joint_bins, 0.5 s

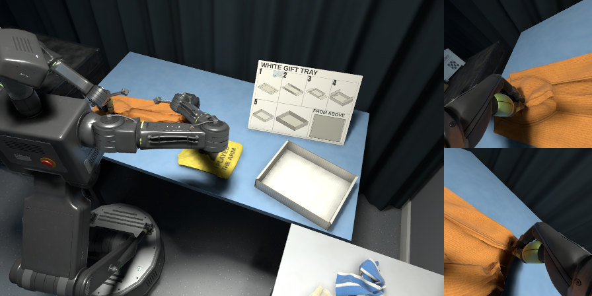R joints 71 78 -94 120 30 -45 68, 469 -327 837, 16 1 -99, 99 2 16, 0, tips 15 44 124, 22 50 125, 5 53 127, -12 47 121, -27 49 109. L joints 92 6 -112 113 -124 101 -39, 405 14 842, 7 3 -100, -86 -50 -8, 0, tips 15 -41 125, 22 -51 126, 4 -49 125, -12 -47 122, -28 -49 110. Torso joints 376. Base. Camera -549 -674 1892, 62 11 -78, 20 -98 1

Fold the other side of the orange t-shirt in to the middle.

126 130 127 130 124 129 131 0 128 128 128 128 128 128 128 128 128 128 128 128 128 128 128 126 127 126 130 127 129 132 0 128 128 128 128 128 128 128 128 128 128 128 128 128 128 128 128 128 128 128
